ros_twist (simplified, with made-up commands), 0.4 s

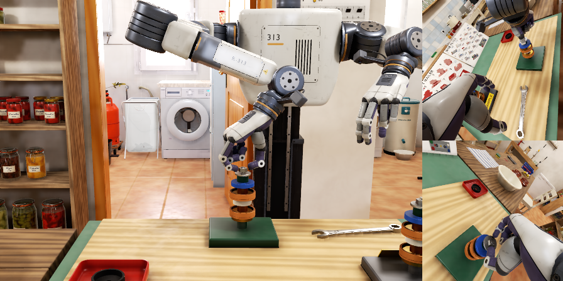R 437 -133 162, 0 0 -100, 34 -94 0, 11, tips 17 28 106, 17 66 108, 6 43 70, -10 41 61, -21 40 55. L 404 157 243, 0 0 -100, -76 65 0, 77, tips 15 -1 124, 24 -93 126, 6 -93 126, -10 -41 66, -21 -39 59. Base. Camera 1378 -158 423, -98 -5 -20, -5 100 0

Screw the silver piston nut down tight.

right_twist: {linear: {x: 0.006, y: -0.002, z: -0.002}, angular: {x: -0.01, y: 0.01, z: 1.77}}
right_gripper: {position: 0.012}
right_thumb: {thumb_x: 0.002, thumb_y: -0.001, thumb_z: 0.000}
right_index: {index_x: 0.001, index_y: 0.000, index_z: -0.003}
right_middle: {middle_x: 0.000, middle_y: 0.000, middle_z: 0.004}
right_ring: {ring_x: 0.000, ring_y: 0.000, ring_z: 0.003}
right_little: {little_x: -0.001, little_y: 0.000, little_z: 0.005}
left_twist: {linear: {x: 0.000, y: 0.000, z: 0.000}, angular: {x: 0.00, y: 0.00, z: 0.00}}
left_gripper: {position: 0.077}
left_thumb: {thumb_x: 0.000, thumb_y: 0.000, thumb_z: 0.000}
left_index: {index_x: 0.000, index_y: 0.000, index_z: 0.000}
left_middle: {middle_x: 0.000, middle_y: 0.000, middle_z: 0.000}
left_ring: {ring_x: 0.000, ring_y: 0.000, ring_z: 0.000}
left_little: {little_x: 0.000, little_y: 0.000, little_z: 0.000}
cmd_vel: {linear: {x: 0.000, y: 0.000}, angular: {z: 0.000}}
